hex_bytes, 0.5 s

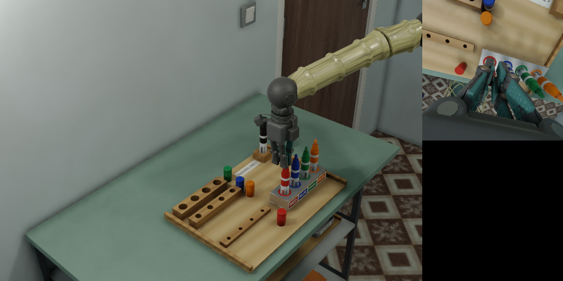R 181 935 1282, 3 100 3, 68 -4 74, 8. Camera 1105, -2 56 83, 100 3 0

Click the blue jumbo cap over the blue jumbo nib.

8038037FB800800801D52
